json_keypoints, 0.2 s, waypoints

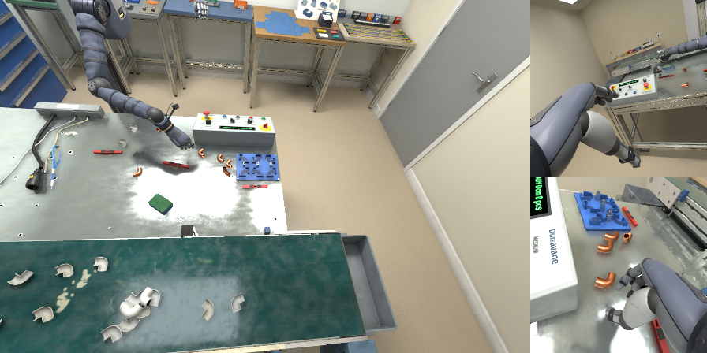R 472 -644 66, 20 22 -96, 74 -67 0, 19, tips 16 23 124, 15 71 126, 7 43 70, -10 41 63, -22 40 56. L 502 220 328, -11 -57 -81, -37 78 -50, 96, tips 15 12 123, 21 -106 124, 4 -106 125, -13 -107 122, -28 -104 102. Base. Camera 682 -1477 1011, 16 54 -83, 99 -10 13
{"right": {"points": [448.9, -670.3, 180.4, 458.0, -631.2, 65.7, 486.7, -657.5, 65.6], "thumb": [15.6, 23.2, 124.1], "index": [15.5, 71.1, 125.6], "middle": [6.7, 43.2, 69.9], "ring": [-10.2, 41.0, 62.6], "little": [-22.1, 40.3, 56.0]}, "left": {"points": [514.4, 288.4, 426.1, 480.5, 265.5, 299.2, 522.9, 174.6, 357.3], "thumb": [15.1, 12.0, 123.1], "index": [21.1, -105.7, 124.2], "middle": [4.0, -106.2, 125.3], "ring": [-12.5, -106.9, 121.5], "little": [-28.1, -104.4, 102.2]}, "base": [0.0, 0.0, 0.000]}

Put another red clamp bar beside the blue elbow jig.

{"right": {"points": [389.3, -665.2, 184.9, 399.5, -630.1, 68.9, 425.1, -660.1, 68.7], "thumb": [15.7, 22.8, 124.1], "index": [15.5, 71.3, 125.6], "middle": [6.2, 43.4, 73.6], "ring": [-10.3, 41.3, 64.3], "little": [-21.6, 40.0, 57.3]}, "left": {"points": [514.3, 288.6, 426.1, 480.4, 265.7, 299.2, 522.8, 174.7, 357.3], "index": [21.1, -105.6, 124.2]}}
